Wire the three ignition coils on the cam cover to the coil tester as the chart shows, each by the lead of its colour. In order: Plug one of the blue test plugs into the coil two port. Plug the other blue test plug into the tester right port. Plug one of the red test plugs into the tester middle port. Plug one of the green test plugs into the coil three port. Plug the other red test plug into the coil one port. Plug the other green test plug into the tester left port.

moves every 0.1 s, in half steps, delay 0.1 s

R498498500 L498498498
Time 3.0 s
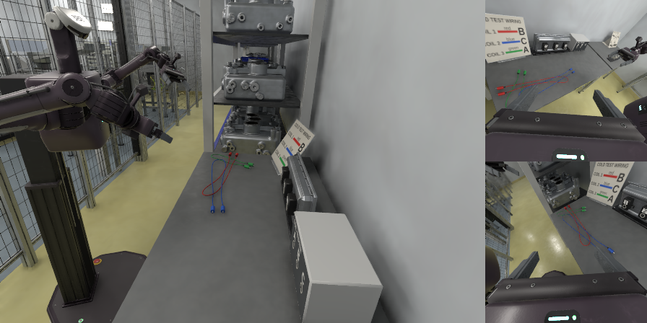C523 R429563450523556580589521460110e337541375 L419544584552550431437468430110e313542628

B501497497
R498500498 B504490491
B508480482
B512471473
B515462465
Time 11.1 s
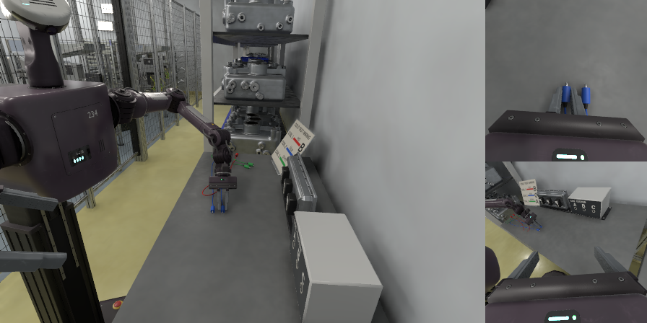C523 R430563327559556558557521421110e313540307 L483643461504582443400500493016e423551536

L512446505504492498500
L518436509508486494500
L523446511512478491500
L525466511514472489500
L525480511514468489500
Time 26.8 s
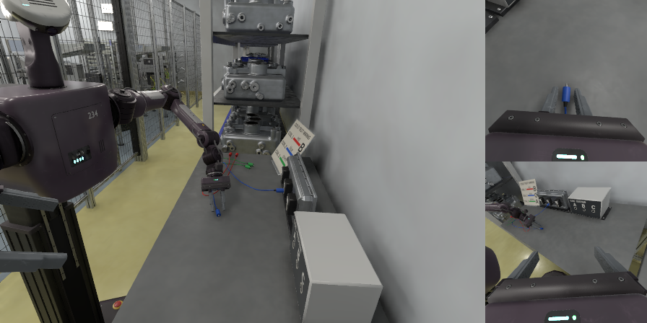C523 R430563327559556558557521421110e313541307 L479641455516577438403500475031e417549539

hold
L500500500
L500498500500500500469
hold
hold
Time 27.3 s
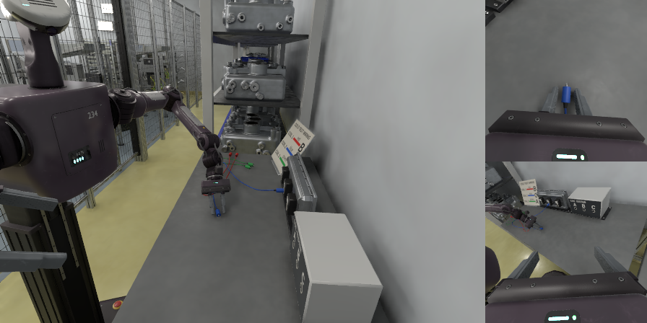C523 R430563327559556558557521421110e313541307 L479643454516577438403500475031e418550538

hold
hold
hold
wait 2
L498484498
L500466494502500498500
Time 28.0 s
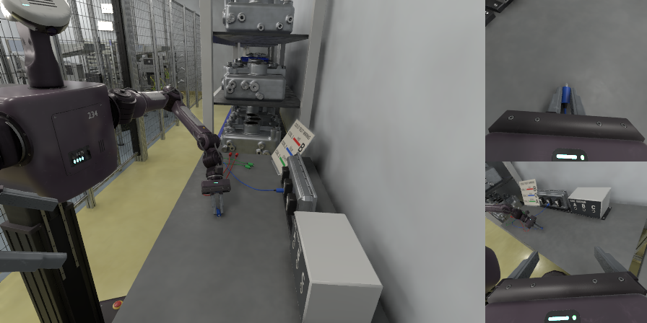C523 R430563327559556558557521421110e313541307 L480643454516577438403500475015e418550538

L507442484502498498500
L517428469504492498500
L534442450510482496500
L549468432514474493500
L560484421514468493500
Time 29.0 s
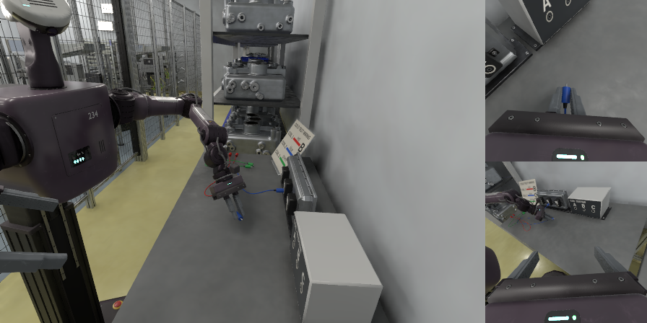C523 R430563327559556558557521421110e313541307 L501626425541582460420511440015e445555521

L556492413492470500500
L552490409490470502500
L546488408488470503500
L540486406486468503500
L529486404486468503500
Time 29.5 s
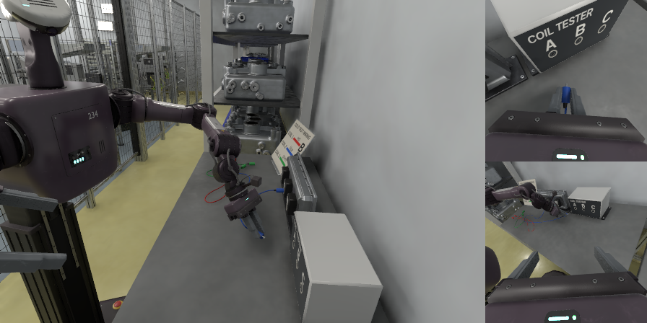C523 R430563327559556558557521421110e313541308 L517624399551580467441505419015e461559495

L517486401488470503500
L497484402492468502500
L481484405494468500500
L482488411498466498500
L490498422504466498500
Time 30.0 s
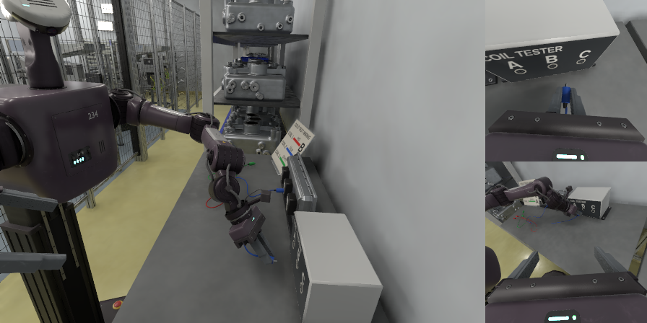C523 R430563326559556558557521421110e313541308 L520620371558578476468495405015e466562463

L515516447506470496500
L537530474506476496500
L542528496504484496500
L532518504504490496500
L516508507
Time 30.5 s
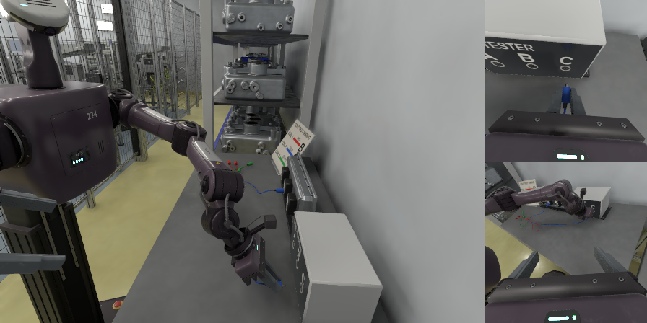C523 R430563326559556558557522421110e313541307 L525625358563577496493500400016e458561435

hold
L498498504
hold
hold
hold
L498498504
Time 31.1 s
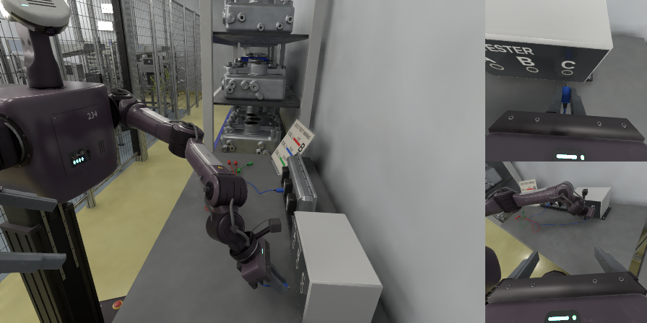C523 R430563327559556558557521421110e313541308 L527626358564577498495501400016e457561432

L498500506
hold
L498498504
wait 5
L508496502498500500500
L520494501
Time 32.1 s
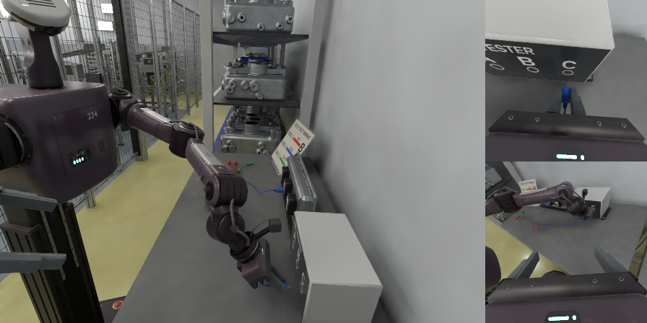C523 R430563327559556558557521421110e313541308 L527627359564577498495501400016e457561433

L522496501498500500500
L520498499
L516498501
L510496502
L508498504
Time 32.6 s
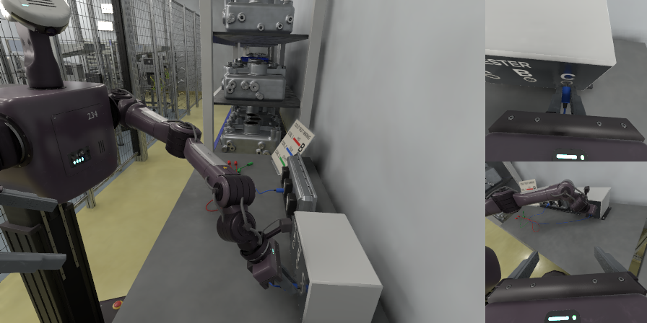C523 R430563327559556558557521421110e313541308 L533626358564577497495500400016e455560429

L510496504
L514496501
L518496501
L518498501
L520498503
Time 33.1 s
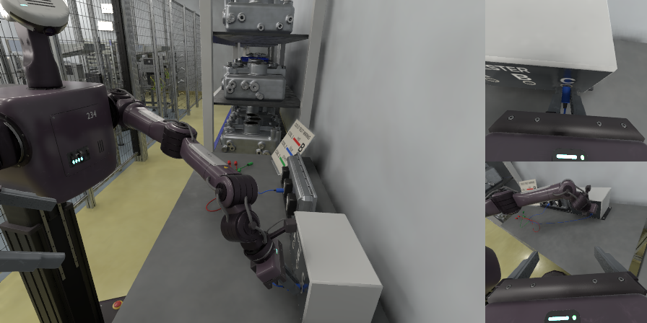C523 R430563327559556558557521421110e313541307 L535626358563578497495501400016e453559426

L514498503
Le498504500
hold
hold
L506496502
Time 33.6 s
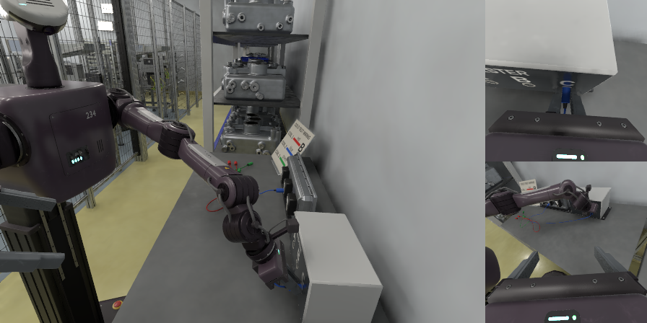C523 R430563327559556558557521421110e313540307 L536626358563578497495501400015e452559425

L498496502
L494496502
hold
L494496504
hold
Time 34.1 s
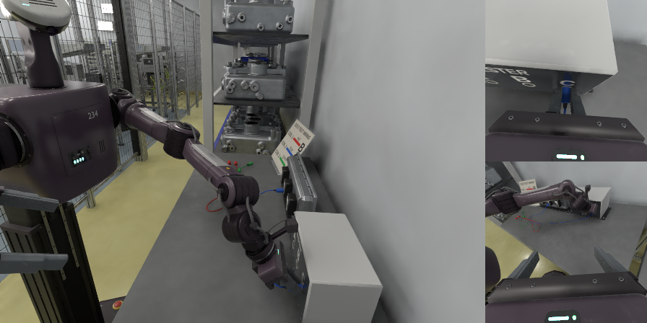C523 R431563327559556558557521421110e313541307 L536626358564577497495500400015e454560428

hold
hold
L494496502500500500516
hold
hold
hold
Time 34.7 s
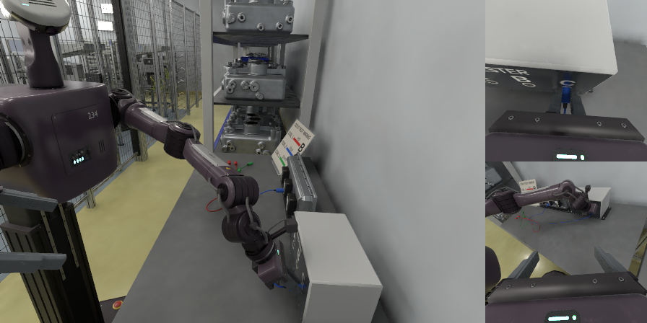C523 R430563327559556558557521421110e313541308 L536626358564577497495500400015e455560428

hold
hold
hold
hold
hold
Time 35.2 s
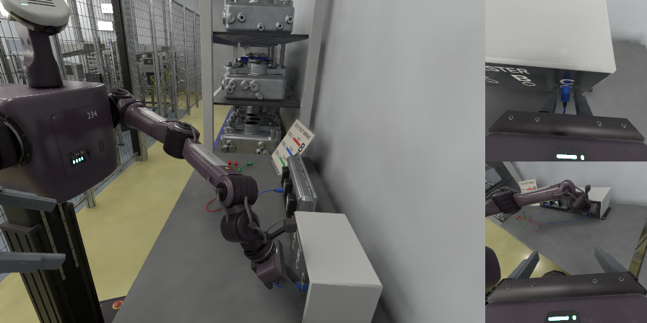C523 R430563327559556558557521421110e313541308 L535626358564577497495500400031e454560428

L496498504
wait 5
L496498504
hold
hold
hold
L488482505
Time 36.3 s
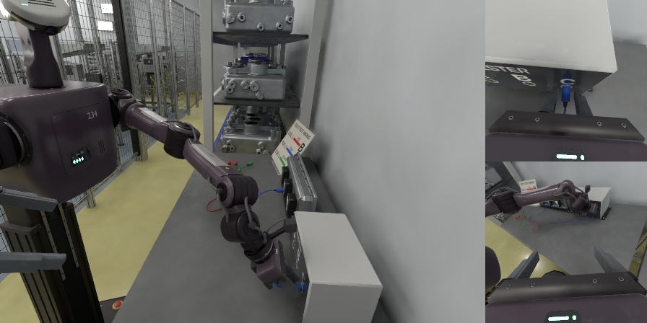C523 R430563327559556558557521421110e313541308 L535626358564577497495500400031e455560428

L478466505
L465444512498498500500
L453432522
L457446556494494502500
L466474590492490506500
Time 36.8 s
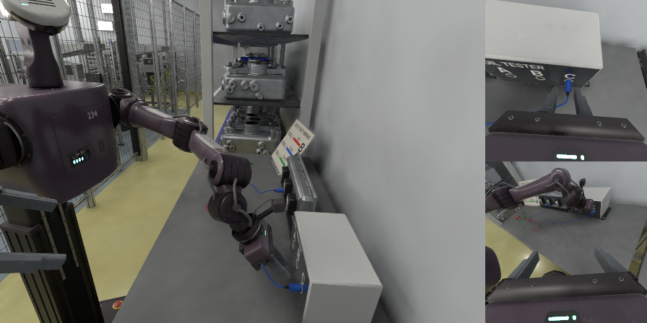C523 R430563327559556558557521421110e313541308 L527614361564577496496498400031e459558436

L473496607490488508500
L477506611488486507500
L479510611490486506500e511510596
L477510611490486506500e509482600
L477508611490486506500e505466606
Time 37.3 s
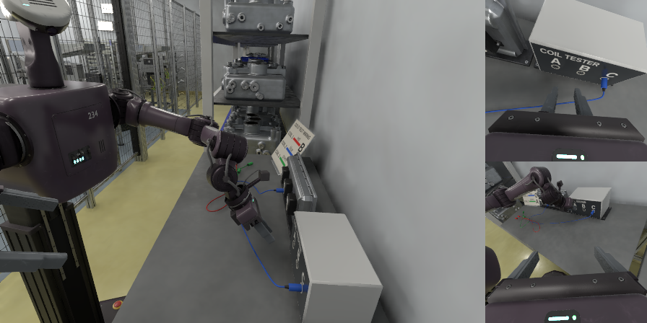C523 R430563327559556558557521421110e313541308 L521613390560580496508488401031e465563463

L477510611490486508500e497458606
L477510611490486508500e487454601
L477510611492486506500e479456599
L477510611492486506500e468456594
L477508611492484506500e460472592
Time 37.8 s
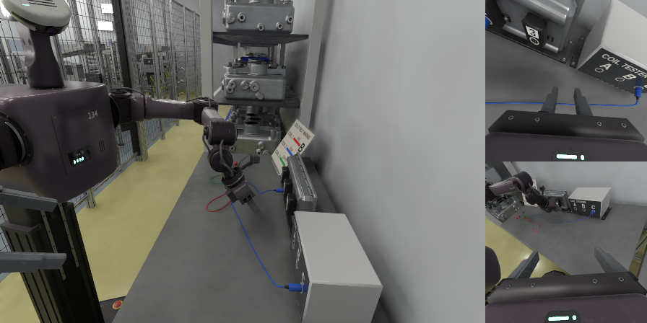C523 R430563327559556558557521421110e313541308 L515616420557582496522480404031e463552493

L477508611492484504500e448494591
L479510609492484504500e442502589
L479508609494482504500e440500579
L479508611494480502500e431498573
L479508609492478502500
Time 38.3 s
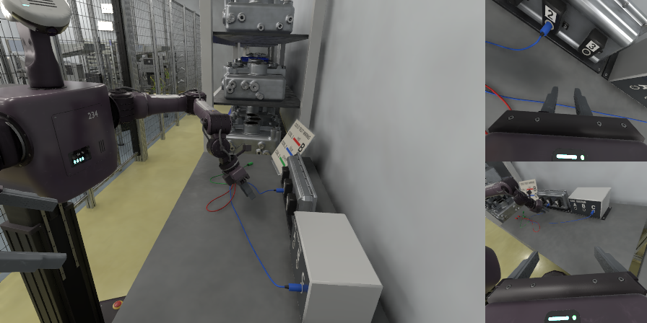C523 R430563327559556558557521421110e313541307 L509619451554584499538475411031e448549518

L477508609492476502500
L477508611494476502500
L479508611496474500500
L479508611496472500500
L479506611498470500500
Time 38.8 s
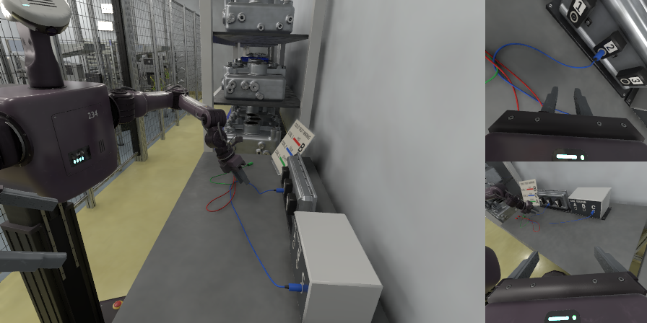C523 R430563327559556558557521421110e313541307 L504621481552585507558470424031e426548535

L477506611500468500500
L477508611500466500500
L477508611502466500500
L477506611504466500500
L477506613506464502500
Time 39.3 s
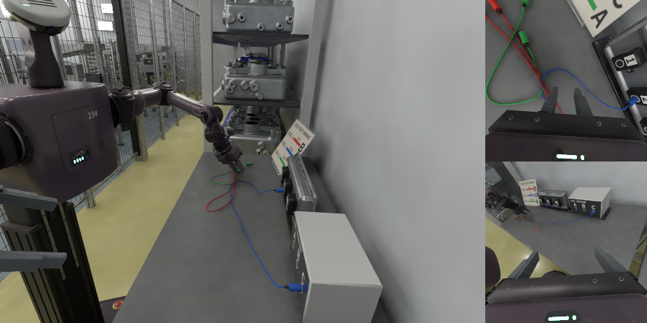C523 R430563327559556558557521421110e313541307 L498623512547585522579470446031e409545541

L475508611508462506500
L475506607510464508500
L475506605510464510500
L473506601511464512500
L473506597511466512500
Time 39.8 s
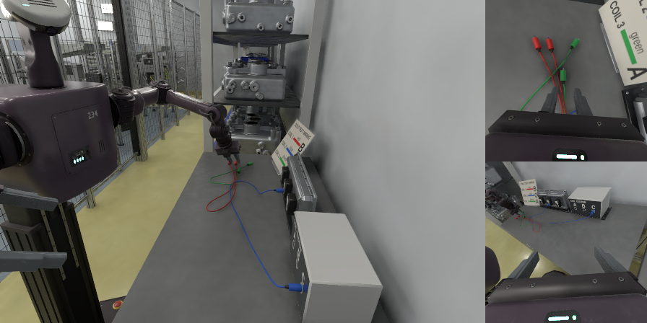C523 R430563327559556558557521421110e313541307 L492626543530585543594479475031e406544542

L474506593511468514500
L474506589509466516500
L476514581509468518500
L477520571507472518500
L483522553505480514500
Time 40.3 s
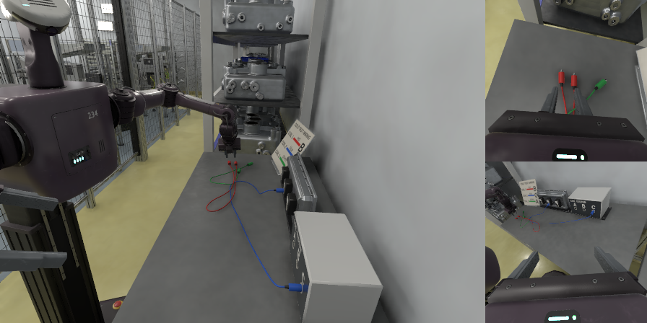C523 R430563327559556558557521421110e313541307 L485629568502583555600495504031e414547540

L488518533504486508500
L493508514
hold
hold
hold
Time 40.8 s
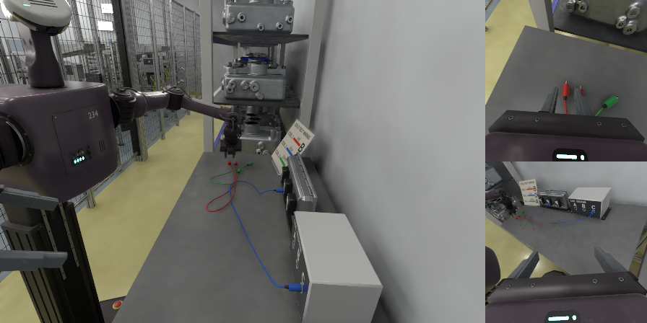C523 R430563327559556558557521421110e313541307 L483632574493582557599500513031e420549538

hold
hold
L500498496
L500498494e508496500
Le506494498
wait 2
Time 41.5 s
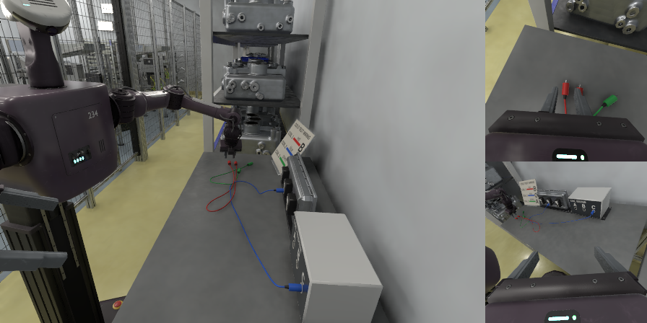C523 R430563327559556558557521421110e313540307 L484632574493582557599500513031e421548538

hold
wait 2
L494512506500500500497
L493524512500498500500
L495526512
L496526510
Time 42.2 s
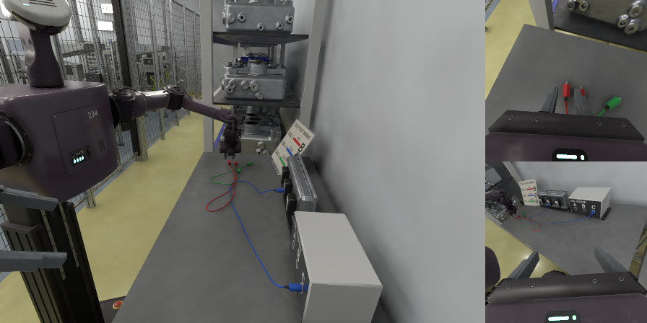C523 R430563327559556558557521421110e313540307 L483635575492582557599500513031e421549537

L496522506
L498518504
L498518504
L496516504
hold
